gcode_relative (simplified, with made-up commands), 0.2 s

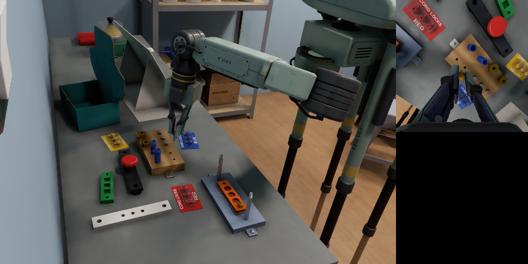R 653 -21 122, 10 0 -99, 75 -66 8, 11. Base. Camera 920 764 611, -34 -79 -51, -93 35 7

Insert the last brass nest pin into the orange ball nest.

G91 G1 X-16.1 Y31.2 Z18.3 A0.9 B-6.5 C-1.1 S0.2
